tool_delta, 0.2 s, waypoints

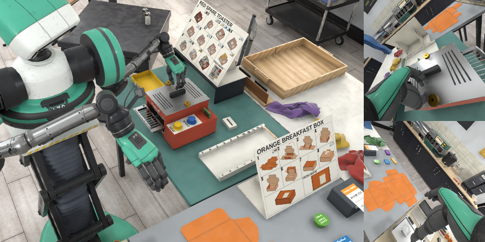R -58 801 665, 0 100 0, 82 0 -57, 96, tips 15 -12 123, 21 106 124, 4 106 125, -13 107 122, -28 104 102. L 14 1129 1472, 0 100 -1, -73 0 68, 21, tips 12 -36 121, 24 -71 126, 6 -73 126, -10 -41 66, -22 -39 59. Base. Camera 1320, 3 68 73, 100 -4 0

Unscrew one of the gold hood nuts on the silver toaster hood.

R501498499500500500500 L502517502500500500515t496516502i500500500m500500499r500500500l500500499 B500500501
